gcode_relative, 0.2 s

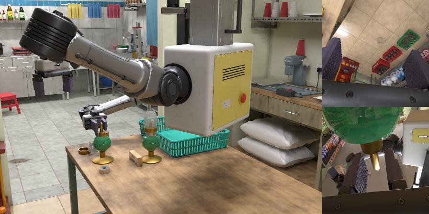R 444 114 967, -91 41 -1, -41 -91 -1, 29. L 349 384 1171, 0 0 -100, 0 100 0, 94. Base. Camera -612 1037 1400, 60 -76 -25, -78 -62 0

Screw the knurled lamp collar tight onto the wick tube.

T1 G91 G1 X0.0 Y0.0 Z0.0 A0.0 B0.0 C0.0 S32.3
